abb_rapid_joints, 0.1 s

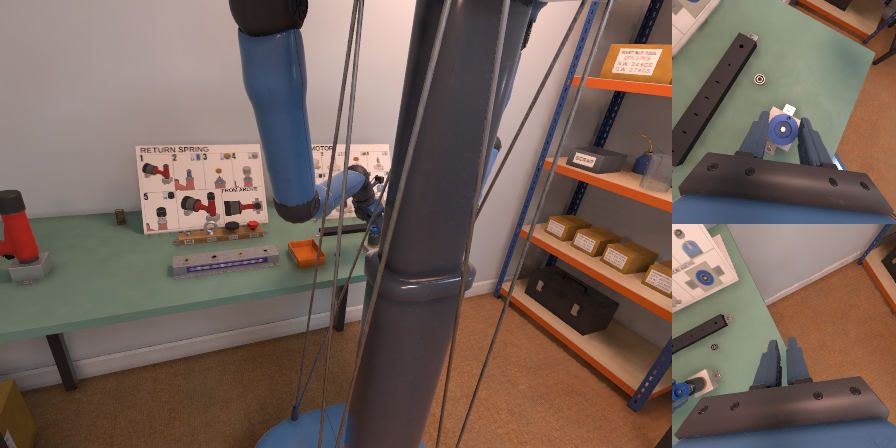R joints 49 -4 118 16 -89 149, 395 -485 201, 48 -13 -87, -26 -97 0, 13. L joints -46 10 82 14 -61 153, 410 -197 94, 19 -51 -84, -94 -35 0, 41. Torso joints 779. Base. Camera -538 319 603, 84 -33 -43, -33 -94 8
T_ROB_R: MoveAbsJ [49.2,-3.8,117.9,16.5,-88.7,149.0], vmax, fine, tool0;
T_ROB_R: g_MoveTo 13.3;
T_ROB_L: MoveAbsJ [-46.2,9.6,81.7,14.0,-61.4,153.2], vmax, fine, tool0;
T_ROB_L: g_MoveTo 40.9;
Set_torso [778.8];
Set_base [0.0,0.0,0.0];

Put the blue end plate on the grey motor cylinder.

T_ROB_L: MoveAbsJ [-46.2,9.6,80.7,14.2,-60.4,152.9], vmax, fine, tool0;
T_ROB_L: g_MoveTo 31.2;
Set_base [0.1,0.0,0.0];
